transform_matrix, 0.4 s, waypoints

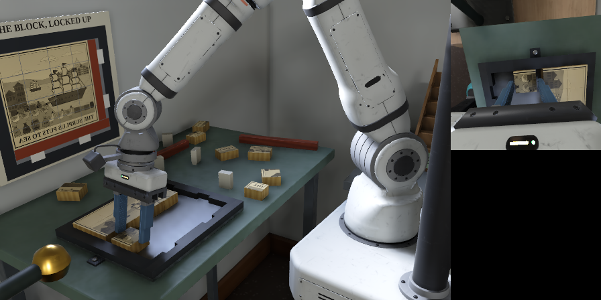R 375 385 37, 2 19 -98, 100 8 3, 50. Base. Camera -201 803 461, 60 -71 -37, -78 -63 -4
matrix: -0.083 0.996 0.015 0.375 0.978 0.079 0.194 0.385 0.192 0.031 -0.981 0.037; gripper: 0.050
base: 0.000 0.000 0.000

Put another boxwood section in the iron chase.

matrix: -0.089 0.985 0.147 0.380 0.977 0.057 0.207 0.386 0.195 0.162 -0.967 0.041
